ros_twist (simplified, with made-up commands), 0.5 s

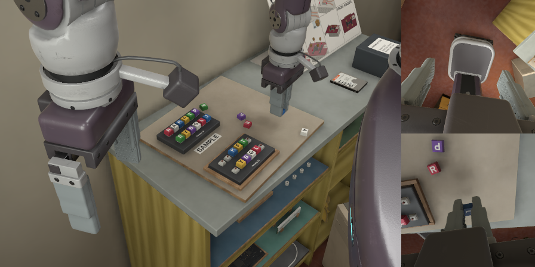R 286 -449 64, 0 -1 -100, -36 -93 1, 14. L 404 86 328, 0 0 -100, 0 -100 0, 94. Camera 203 377 686, 24 -72 -65, -96 -30 -2

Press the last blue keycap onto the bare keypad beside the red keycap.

right_twist: {linear: {x: 0.019, y: 0.112, z: 0.008}, angular: {x: 0.00, y: -0.01, z: -1.81}}
right_gripper: {position: 0.000}
left_twist: {linear: {x: 0.000, y: 0.001, z: 0.000}, angular: {x: 0.00, y: 0.00, z: 0.00}}
left_gripper: {position: 0.094}
